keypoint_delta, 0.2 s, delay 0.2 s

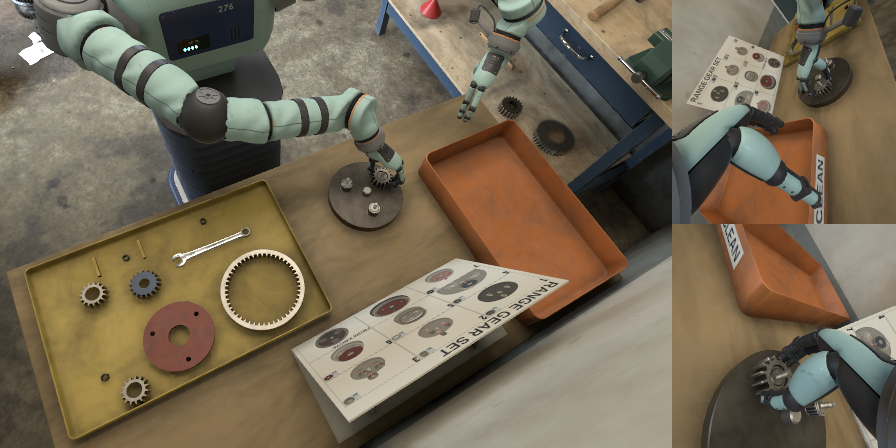R 211 844 522, -1 100 -3, 90 -1 -44, 38, tips 13 13 104, 20 64 105, 6 65 106. L 383 712 653, 0 100 0, 37 0 93, 81, tips 13 10 103, 18 -89 104, 3 -90 105. Base. Camera 890, 11 90 42, 99 -12 0

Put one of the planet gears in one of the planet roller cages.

R500503500513501494487501507t501521496i500490498m499489497 L500500500i500500500 B500500500
